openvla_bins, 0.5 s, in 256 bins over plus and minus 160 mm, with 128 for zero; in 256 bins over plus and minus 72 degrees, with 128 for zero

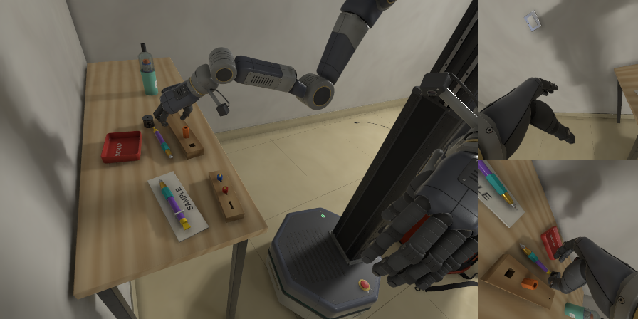R -201 -125 759, -32 33 89, -87 27 -41, 40, tips 15 19 124, 23 74 125, 6 74 125, -10 41 64, -22 40 58. L 193 99 331, -41 69 59, 60 -28 75, 96, tips 15 12 123, 21 -106 124, 4 -106 125, -13 -107 122, -28 -104 102. Base. Camera 1323, 7 -75 -66

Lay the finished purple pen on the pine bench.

134 120 123 128 128 128 108 128 128 128 128 128 128 128 128 128 128 128 129 129 128 129 128 128 128 128 128 128 255 128 128 128 128 128 128 128 128 128 128 128 128 128 128 128 128 128 128
